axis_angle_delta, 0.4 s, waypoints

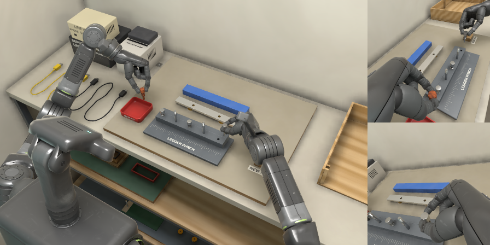R 566 -122 991, -1 81 -59, 100 1 0, 3, tips 16 33 124, 16 59 125, 6 45 63, -10 43 56, -22 42 51. L 546 177 1031, -33 -39 -86, -75 66 -1, 4, tips 15 -32 124, 16 -57 126, 7 -46 63, -10 -43 56, -22 -42 51. Base. Camera -140 -474 1876, 55 40 -74, 53 -84 -6

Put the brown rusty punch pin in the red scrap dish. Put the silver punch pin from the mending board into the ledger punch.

right position: -0.2 2.1 -1.6; rotation: 0.82 -0.48 -0.31 0.1; gripper: 0.0; thumb: 0.2 1.6 -0.5; index: 0.2 -1.4 -0.5; middle: 0.0 0.0 0.1; ring: 0.0 0.0 0.0; little: 0.1 0.0 0.0
left position: -0.2 7.0 -4.5; rotation: 0.01 0.13 -0.99 1.5; gripper: 0.0; thumb: 0.3 -1.8 -0.6; index: 0.3 1.7 -0.7; middle: 0.0 0.0 0.0; ring: 0.0 0.0 0.0; little: 0.0 0.0 0.0
base: 0.0 0.0 0.0
